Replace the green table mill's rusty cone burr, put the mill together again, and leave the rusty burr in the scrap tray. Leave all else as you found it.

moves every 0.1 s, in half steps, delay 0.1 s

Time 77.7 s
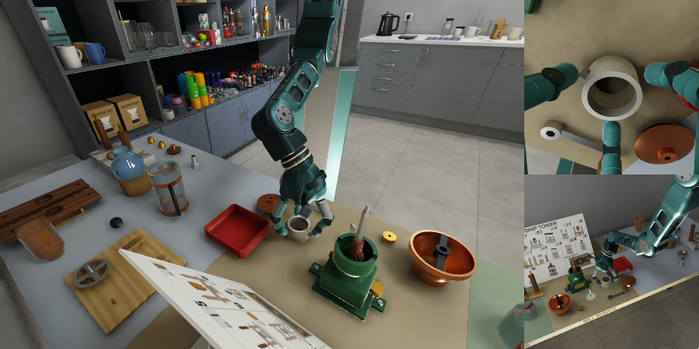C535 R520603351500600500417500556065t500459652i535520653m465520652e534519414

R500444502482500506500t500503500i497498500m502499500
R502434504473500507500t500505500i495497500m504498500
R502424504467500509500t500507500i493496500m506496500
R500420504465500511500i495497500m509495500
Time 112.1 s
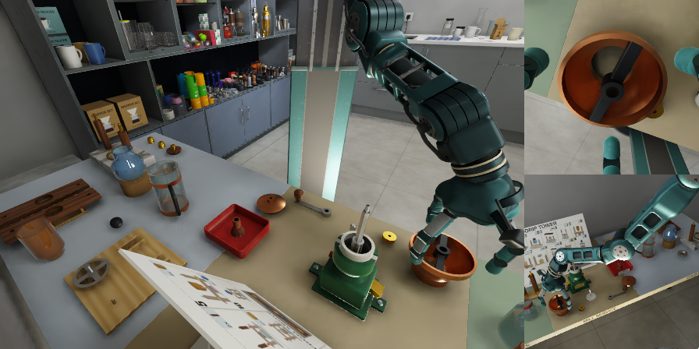C535 R583593324500600500424500565116t500434653i557533653m442533652e558510396

R498512500t500504500i498499500m503498500
R500508500t500510500i493496500m507496500
Rt500512500i490494500m511494500
Ri490494500m511494500
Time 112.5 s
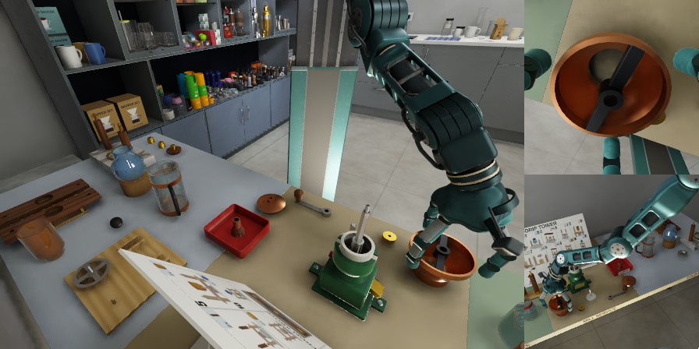C535 R582596324500600500424500565110t500438653i555532653m445532652e559508394

R500500500t500493500i496498500m505497500
Rt500499500i492496500m508495500
Rt500508500i484491499m516491499
Rt500517499i477487497m523487497
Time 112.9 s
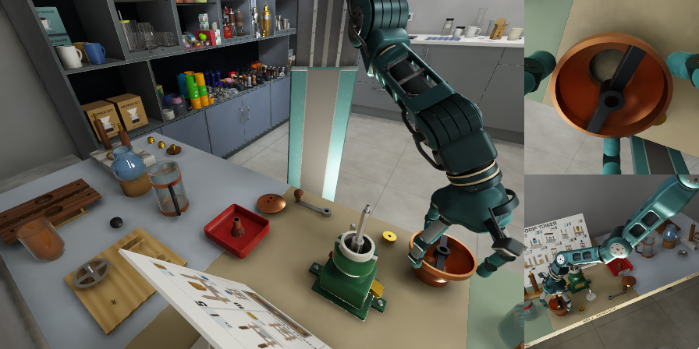C535 R582596324500600500424500565102t500439653i551529653m450529652e559508394

hold
R500498500
R500486500
R500468500
R496444498
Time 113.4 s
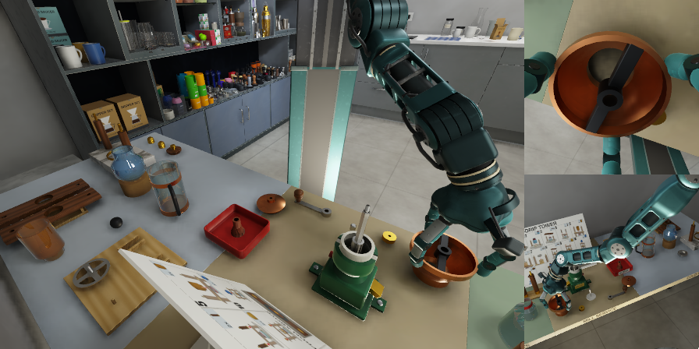C535 R583595324500600500424500565098t500441653i549528652m452528652e559509394

R492424499
R482408498
R470402497
R459402494
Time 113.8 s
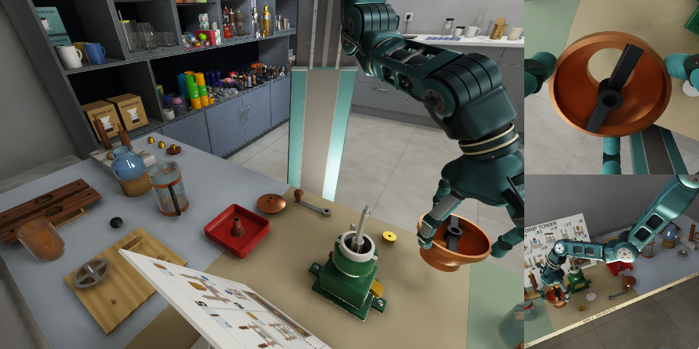C535 R581580324500600499424500565098t500441653i549528652m452528652e557513400

R451406493
R441412492
R435416488
R428422487
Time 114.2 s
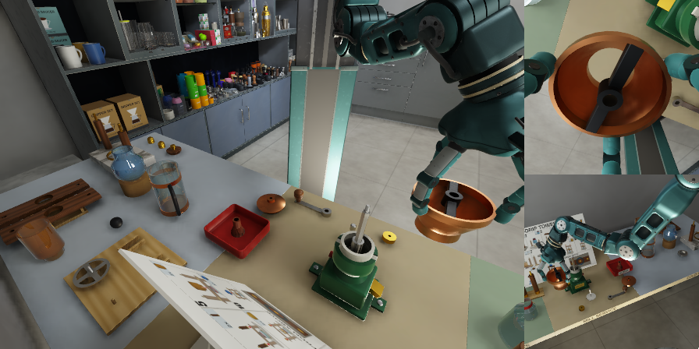C535 R570560322500600499424501565098t500441653i549528652m452528652e552513399

R422426488
R418434488
R416442488
R420456488
